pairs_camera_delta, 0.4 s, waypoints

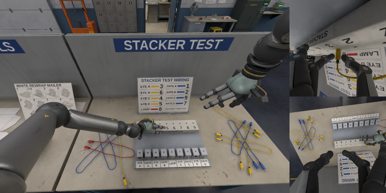R 345 32 468, 0 71 71, -100 0 0, 23, tips 0 -21 145, 23 103 129, 0 19 146, -23 103 129. L 57 193 813, 51 3 86, -76 -45 47, 16, tips 0 18 144, 23 -81 144, 0 -16 146, -23 -88 140. Base. Head 0 45. Camera 792, 0 -70 -71

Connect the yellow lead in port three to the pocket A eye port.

R: position x=+0 y=+0 z=+0 rotation rx=-0.1 ry=+0.0 rz=+0.0 grip=+1 thumb thumb_x=+0 thumb_y=+0 thumb_z=-1 index index_x=+0 index_y=+0 index_z=+0 middle middle_x=+0 middle_y=+0 middle_z=+0 ring ring_x=+0 ring_y=+0 ring_z=+0 | L: position x=-30 y=+12 z=-36 rotation rx=-8.9 ry=-5.2 rz=+5.2 grip=+8 thumb thumb_x=+0 thumb_y=+3 thumb_z=+1 index index_x=+0 index_y=-21 index_z=-15 middle middle_x=+0 middle_y=-4 middle_z=+0 ring ring_x=+0 ring_y=-14 ring_z=-11 | base forward=+0 left=+0 turn_left=+0.0
